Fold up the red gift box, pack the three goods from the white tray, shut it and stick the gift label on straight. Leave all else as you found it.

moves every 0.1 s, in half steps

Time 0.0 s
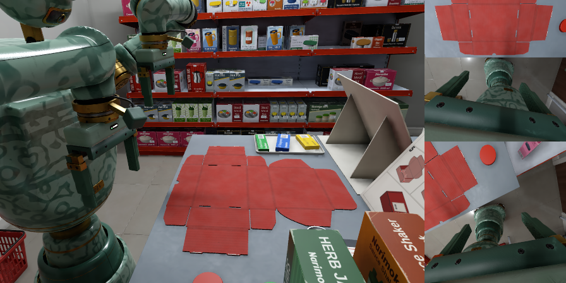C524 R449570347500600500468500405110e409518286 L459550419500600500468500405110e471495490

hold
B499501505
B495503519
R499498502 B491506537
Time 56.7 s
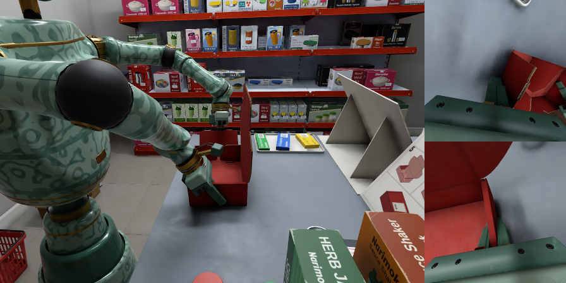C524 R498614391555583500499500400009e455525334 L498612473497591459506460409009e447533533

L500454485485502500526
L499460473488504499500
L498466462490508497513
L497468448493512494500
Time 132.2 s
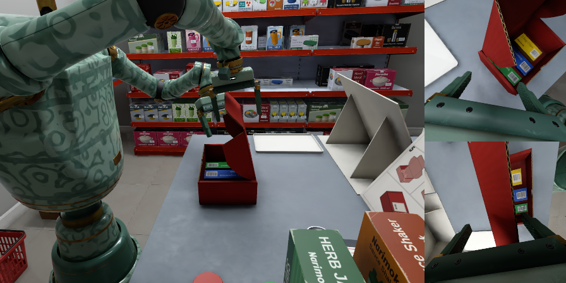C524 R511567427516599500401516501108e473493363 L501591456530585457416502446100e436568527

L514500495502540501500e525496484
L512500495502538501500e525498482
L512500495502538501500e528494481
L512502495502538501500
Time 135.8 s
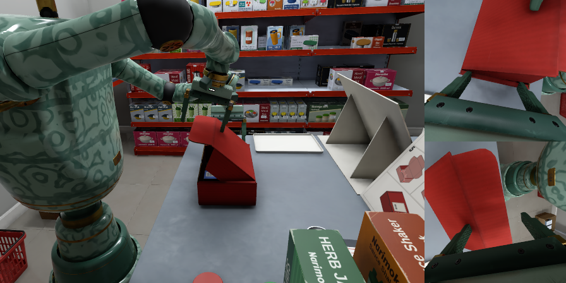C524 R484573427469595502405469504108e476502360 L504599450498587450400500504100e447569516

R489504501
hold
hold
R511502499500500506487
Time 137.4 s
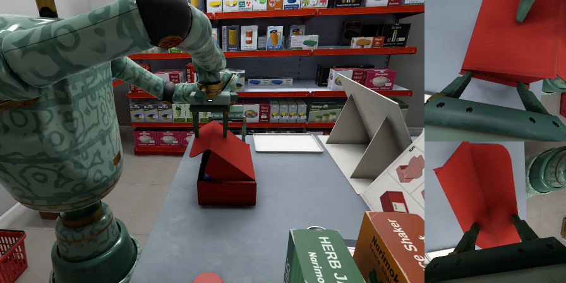C524 R491582427500600500400500504072e475501361 L504599450498587450400500504100e447569516

R530526498499500479493
R532522498499500487500
R530522498498500491494
R519526499499500487496
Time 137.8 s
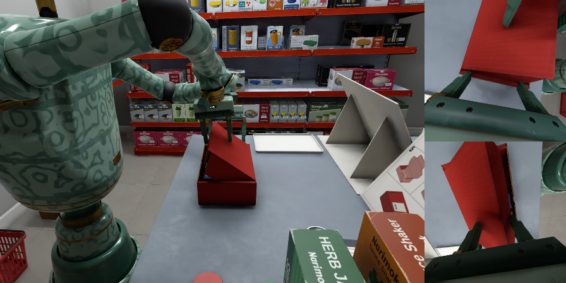C524 R496587427510600500401510505062e476502362 L504599450498587450400500504100e447569516

R506534500499500479500
R496538499499500479500
R492538500500500485505
R488534499499500502500
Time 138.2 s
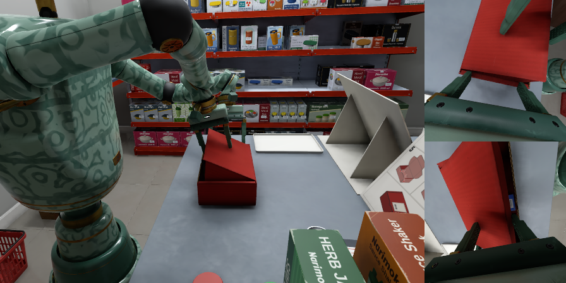C524 R495593427522598500403522504069e476503364 L504599450498587450400500505100e447569516

R484526500500500516510
R477522500500500525500
R471518501502500525507
R473518501501500519500
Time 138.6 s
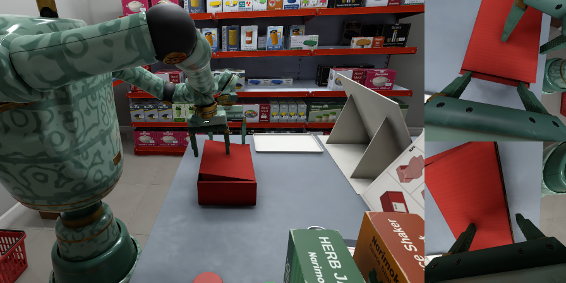C524 R490597427508600500400508504087e477507364 L504600451498587450400500505100e447569516

R481518501501500513503
R487516501500500508500
R494514498500500506500
R496512499500500506500
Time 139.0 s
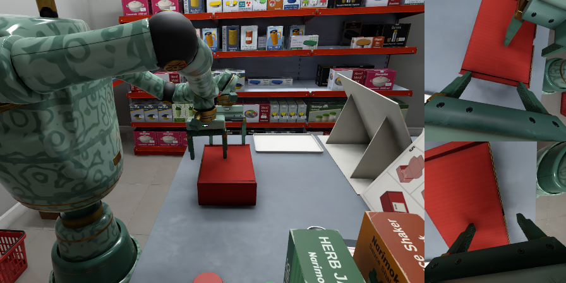C524 R488600427503600500400503504090e477510364 L504600451498587450400500505100e447569516

R500508500
R500508500
hold
hold
R504466486501500504500
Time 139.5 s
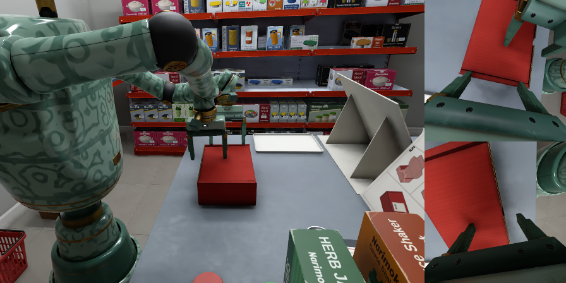C524 R488600427503600500400503504090e477510364 L504600451498587450400500505100e447569516

R510426470e492446467
R523420444499502496500e486436443
R534444420499502487464e485448426
R540470403498502485500e483462417
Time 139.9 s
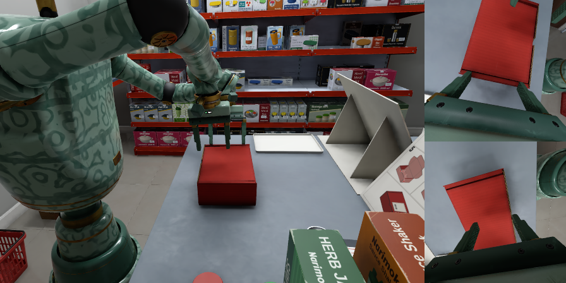C524 R492586417507600500400507505073e475499352 L504600451498587450400500505100e447569516

R544484396496502482500e480472418
R544492398497502481500e477478422
R544492398497502479500
R544492396497504479500
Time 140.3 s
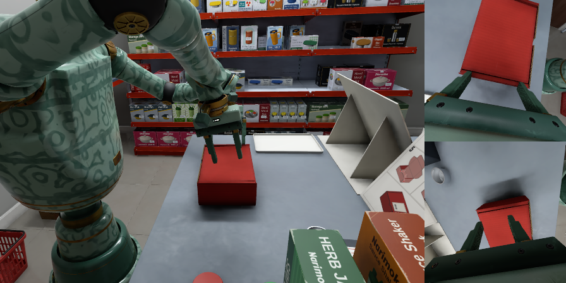C524 R503584392523597498403523507054e470494335 L504600451498587450400500505100e447569516

R544492396497504479500e468498419
R544494398497502481500e466524408
R544494396497502481500e462536407
R542494395497502479500e456542410
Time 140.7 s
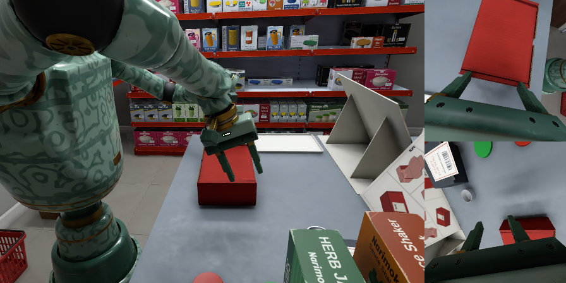C524 R511582373536593497407536508054e463498316 L504600451498587450400500505100e447569516

R544492398497504479500e453534421
R544492396497504479500
R544492398497502479500e448534437
R544494398497502479500
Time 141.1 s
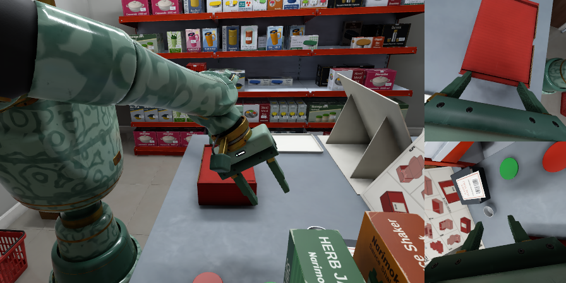C524 R522580348551586495415552509054e452505300 L504600451498587450400500505100e447569516

R544502398497504479500
R539522409497504479500
R533542424497502481500
R520534456499502487500
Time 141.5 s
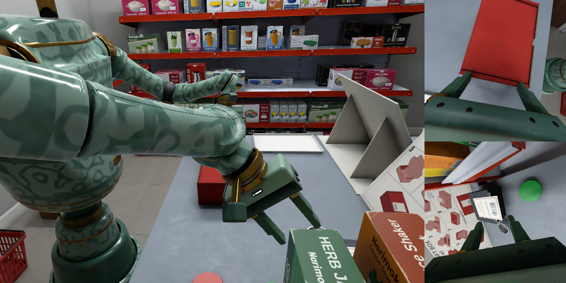C524 R529585331562578492422562510054e444513292 L504600451498587450400500505100e447569516

R506512485
R502500501501500498500
hold
R504506501
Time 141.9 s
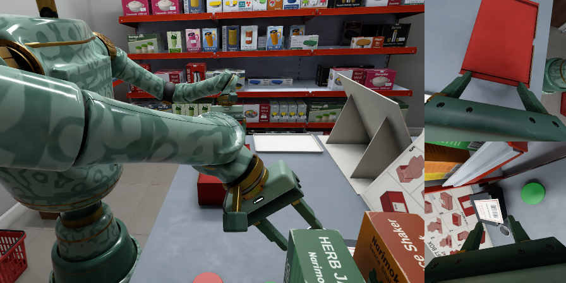C524 R530586329564577492424564510054e443514291 L504600451498587450400500505100e447569516

R517518498
R532532496
R539540494
R539540494
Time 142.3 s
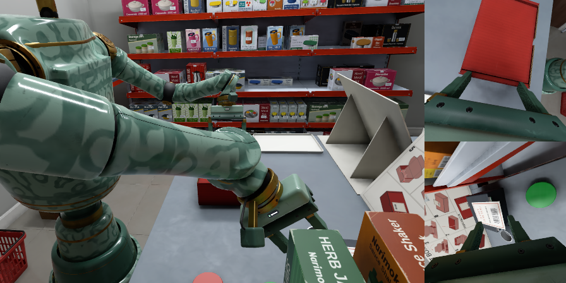C524 R536593328564577492424564510054e448517294 L504600451498587450400500505100e447569516

R532532496
R523522498
R513512499
hold
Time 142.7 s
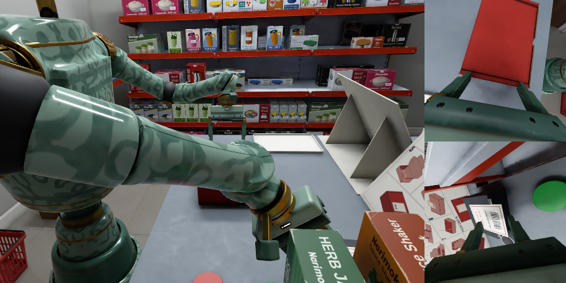C524 R540597328564577492424564510054e452520297 L504600451498587450400500505100e447569516

hold
R501500498498500499460
R501500498498500499460
R502500501500500500460
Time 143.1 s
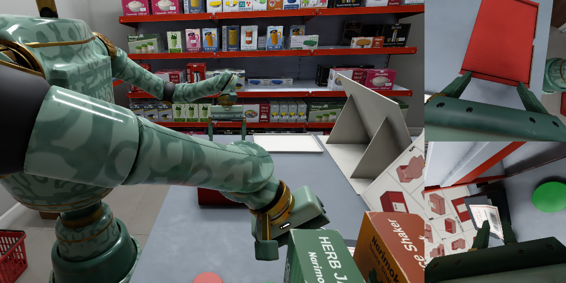C524 R540597328564577492424564510014e452520297 L504600451498587450400500505100e447569516

R502500501500500500475
hold
hold
R492512500
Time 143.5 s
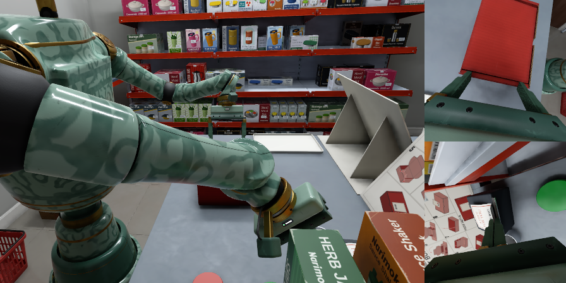C524 R541596328566575491426566509000e452519297 L504600451498587450400500505100e447569516

R494502500
R496488501
R500466500
R504442501501500502500
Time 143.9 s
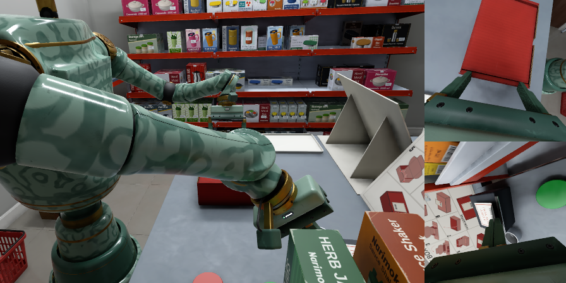C524 R540591328564576492424565510000e451518297 L504600451498587450400500505100e447569516

R500418508
R495404519
R483416547
R470438575
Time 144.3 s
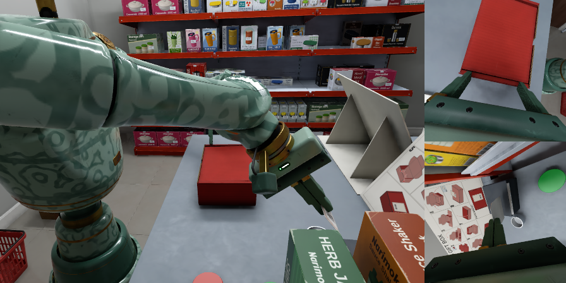C524 R539574333564577492424564510000e448510296 L504600451498587450400500505100e447569516

R461468593500498500500e519468524
R459488601
R456498604499498502500
R454502604499496502500
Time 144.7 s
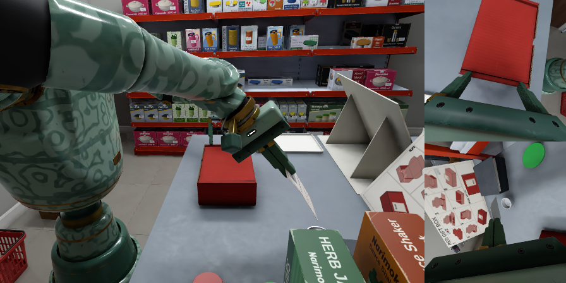C524 R528570356564577493424564508000e454504302 L504600451498587450400500505100e447569516

R456502604
R456500602500498500500
R456500604500496500500e545480572
R454500604e542478575
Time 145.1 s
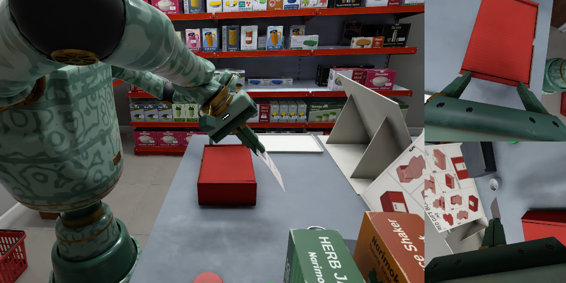C524 R518570379564576494424565507000e463500315 L504600451498587450400500505100e447569516

R454500602500496500500e540482583
R456500602
R456502602499498502500
R456504604499496502500
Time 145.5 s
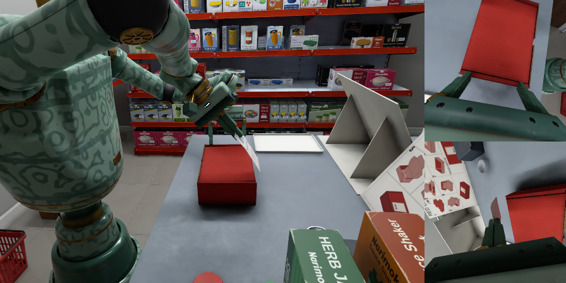C524 R508570401564577495424564505000e471497334 L504600451498587450400500505100e447569516

R458518596
R463532583500496500500
R480526551
R493510519
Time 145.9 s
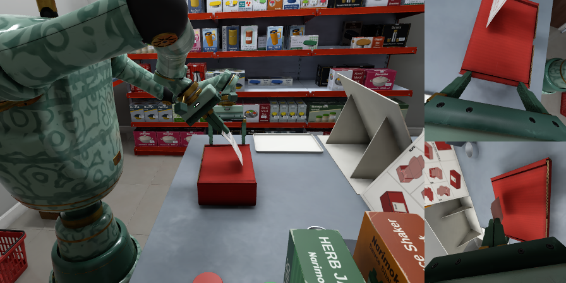C524 R502574415564577497424564503000e475499352 L504600451498587450400500505100e447569516

hold
R501500498
hold
hold
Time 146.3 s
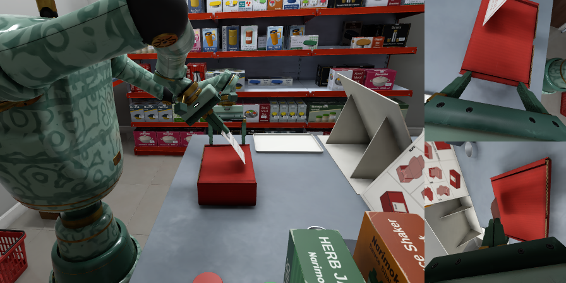C524 R502574415564577497423564503000e475499352 L504600451498587450400500505100e447569516

R502500499
R504500499
hold
hold
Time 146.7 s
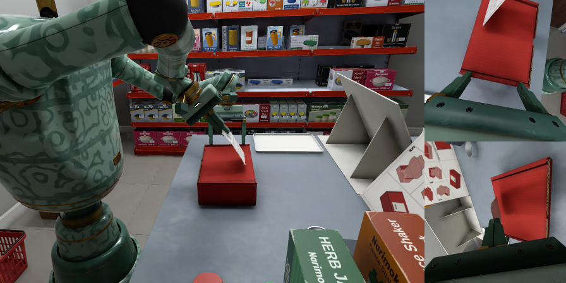C524 R502574415564577497423564503000e475499352 L504600451498587450400500505100e447569516

hold
R506516502
R510530503
R501536504
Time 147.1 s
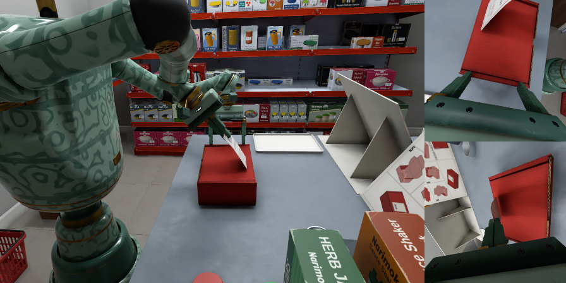C524 R503577416564577497423564503000e476502353 L504600451498587450400500505100e447569516

R487536503
R475536500
R473534499
R475534502
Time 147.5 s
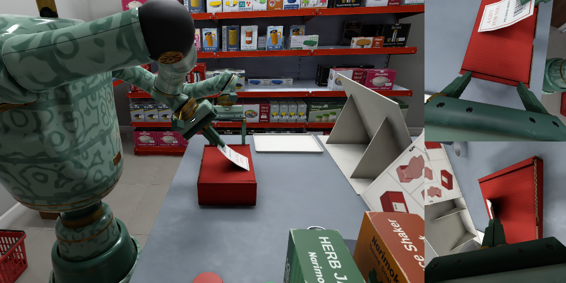C524 R498586416564577497423564503000e477506356 L504600451498587450400500505100e447569516

R477538500
R482540499
R485538500500500500526
R492526500
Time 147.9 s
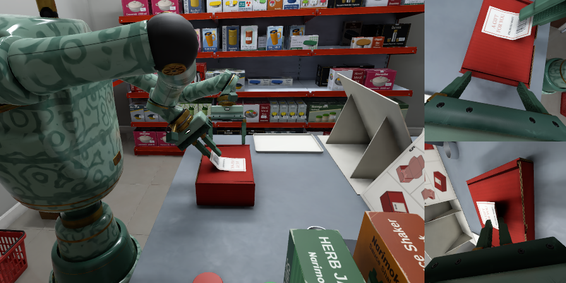C524 R494594416564577497423564504026e478511359 L504600450497587450400500505100e447569516

hold
hold
R500498500501500502509 L501514498
R504498499500500515500
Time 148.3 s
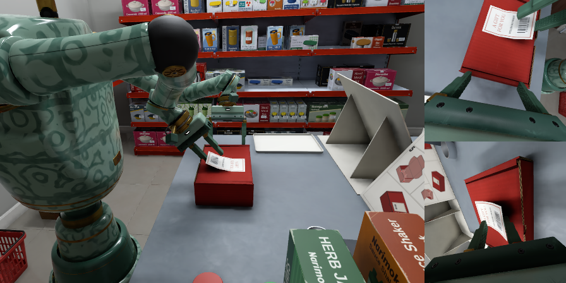C524 R494594416563578497422563504035e478512359 L504600450496587450400499505100e448569516

R509498498501500529514
R513496499502500538500
R515496500504500538513
R515498500502500538500
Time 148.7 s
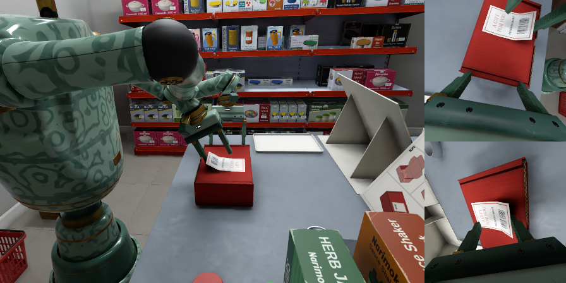C524 R497593416540591498409541504062e478513351 L504600450496587450400499505100e448569516

R513502499502500538513
R513504499502500538500
R513504499502500538513
R512506501502500538500
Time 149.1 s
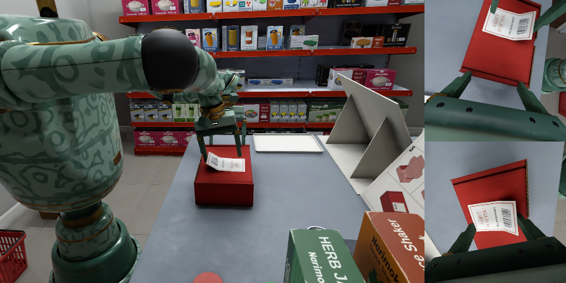C524 R499594416513599499401513505088e478516349 L504600450496587450400499505100e448569516

R510508501502500538504
R504508499502500538500
R498510499503500534500
R498514501503500521500
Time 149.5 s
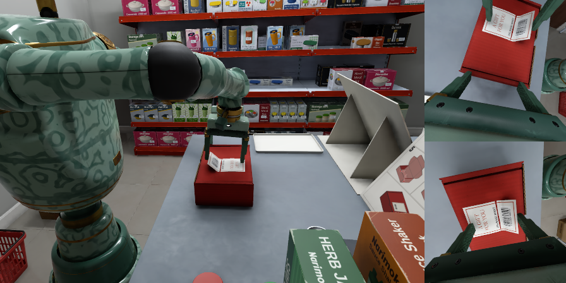C524 R500596416487599501401487505092e478521351 L504600450496587450400499505100e448569516

R500518500
R501512498
hold
R501508498
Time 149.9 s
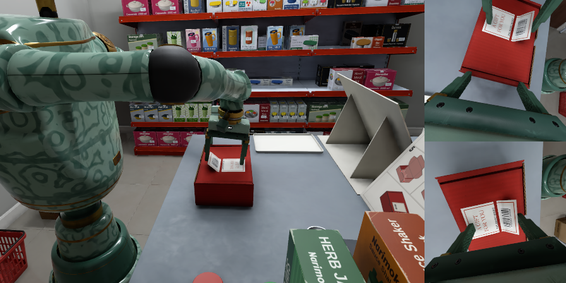C524 R500597416487599501401487505091e478522352 L504600450496587450400499505100e448569515

hold
hold
R494508498
R485506500
R468506502
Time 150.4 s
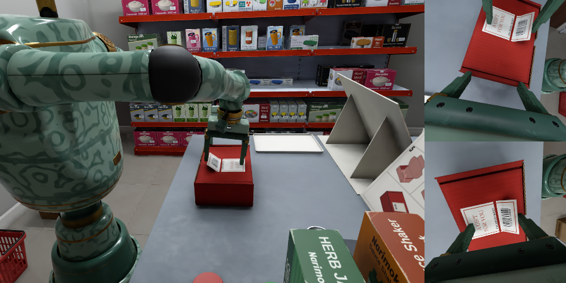C524 R500597416488599501401488505093e478522351 L504600450496587450400499505100e448569516

R454504502
R450502503
R449500505
R451500504
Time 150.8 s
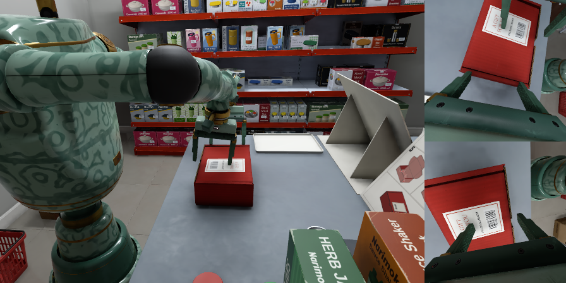C524 R489597417487599501401487505092e478522349 L504600450496587450400499505100e448569516

R456500503
R456502503
R455504505
R455506505
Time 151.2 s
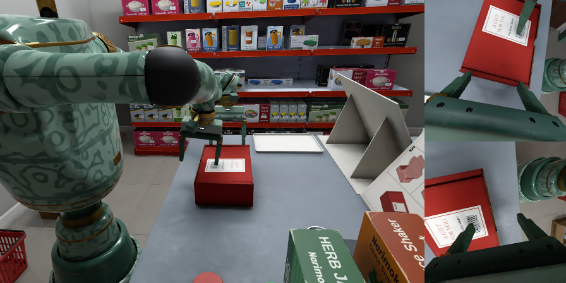C524 R480598418487599501401487505092e478522348 L504600450496587450400499505100e448569516

R456506503
R468506502
hold
hold
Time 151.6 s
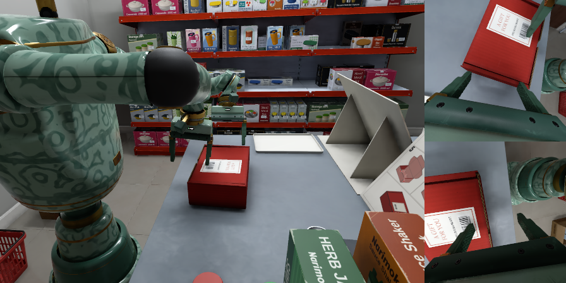C524 R474598418488599501401488505092e478522348 L504600450496587450400499505100e448569515

hold
R491504502
R484504504
R478504505
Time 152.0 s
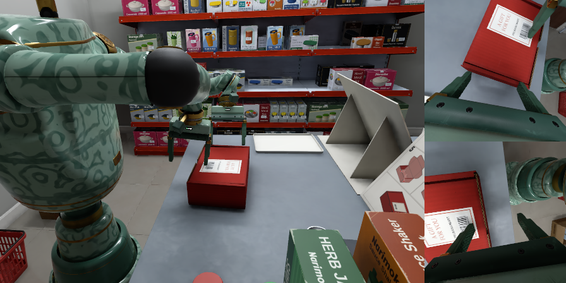C524 R473598419488599501401488505093e478523348 L504600450496587450400498505100e448569515

R476502504
R481502503
hold
R496502501
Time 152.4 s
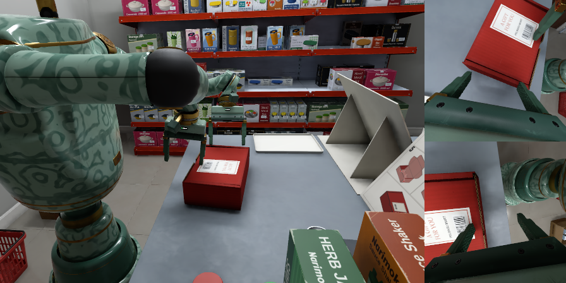C524 R470598419487599501401487505092e478523348 L504600450496587450400498505100e448569515

hold
hold
R500464484502500501500 L494476507508502494500
R499428465504502499488 L487440517512504493480
R501422440507506496500 L476418529517508492500e512450532
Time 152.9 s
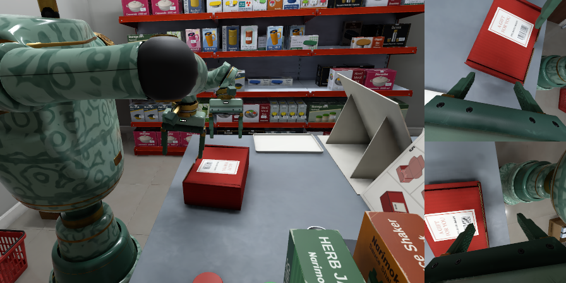C524 R470590415488599502401487505092e477518343 L503594452497589454400500506086e449565518

R500438423508510494500 L467420539522510494500
R501450411508510492500 L462426548526512495500
R502458407508510492500 L461432554528514497500
R502462405508512492500 L458434555528516497500
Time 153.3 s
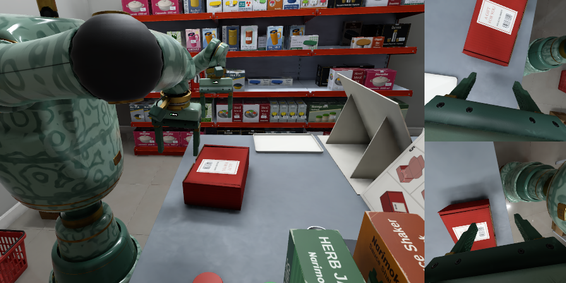C524 R470578395495599510401493513080e469512321 L494577463497596472401502516080e451551526

R502462405509512490500 L459438553528514497500
R502460405509510490500 L472462534519508499500
R503462412508510492500 L490484514
R502478445
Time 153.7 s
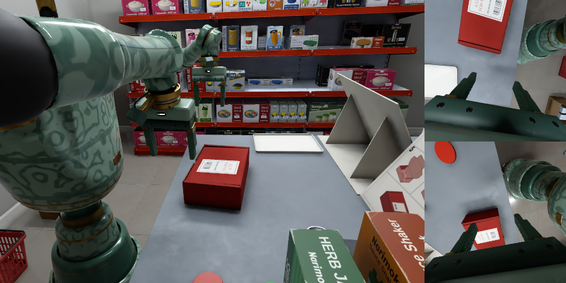C524 R471571377502598517402499520080e452510299 L490570468497598483402501521080e451541531

R501492480501502498500
hold
hold
hold
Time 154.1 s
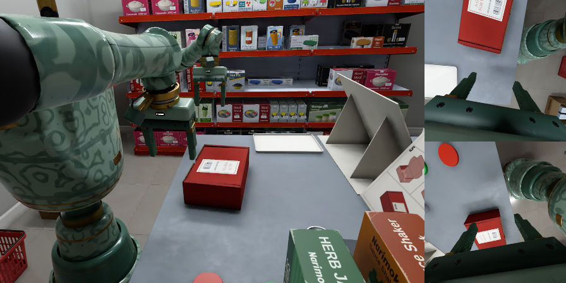C524 R471570376503599517402499520080e449510297 L490570469497598483402501521080e451541531

hold
R498500499 L498500499
L498500499
hold
